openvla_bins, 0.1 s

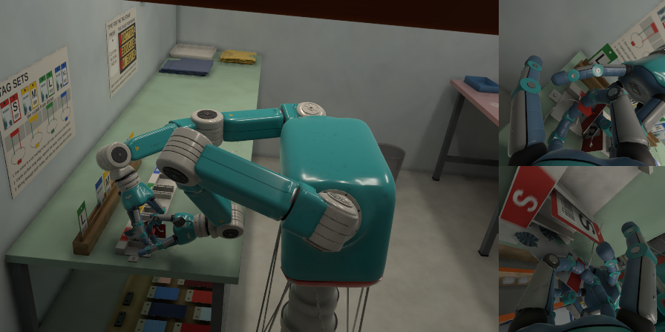R -247 162 1205, 44 87 23, 89 -39 -22, 0, tips 0 -5 111, 76 0 121, 0 5 109, -76 0 122. L -259 173 1176, -98 15 8, -17 -87 -47, 2, tips 0 8 111, 76 0 122, 0 -8 111, -75 0 122. Base. Camera 788, 8 -88 -46

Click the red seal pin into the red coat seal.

128 128 128 128 128 128 0 128 128 128 128 128 128 128 128 128 128 128 128 128 128 128 128 128 128 0 128 128 128 128 128 128 128 128 128 128 128 128 128 128 128
